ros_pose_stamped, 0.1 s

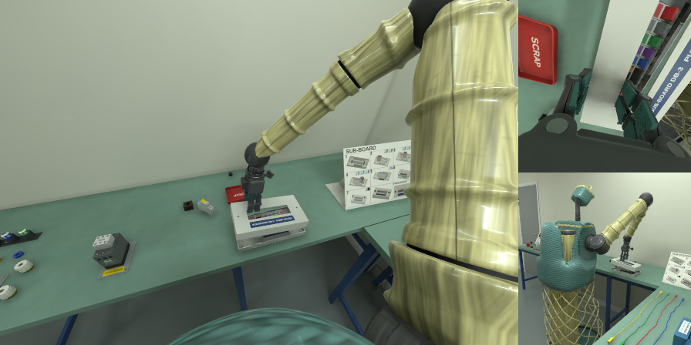R 603 -139 132, 0 11 -99, -100 2 0, 51. Base. Camera 133 -26 675, 75 -23 -62, -30 -96 0
pose: {position: {x: 0.6028, y: -0.1391, z: 0.1317}, orientation: {x: -0.697, y: 0.715, z: 0.040, w: 0.040}}
gripper: {position: 0.0512}
base: {forward: 0.0000, left: 0.0000, turn_left: 0.000}

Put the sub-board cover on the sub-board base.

pose: {position: {x: 0.6030, y: -0.1395, z: 0.1214}, orientation: {x: -0.697, y: 0.715, z: 0.040, w: 0.037}}
gripper: {position: 0.0408}
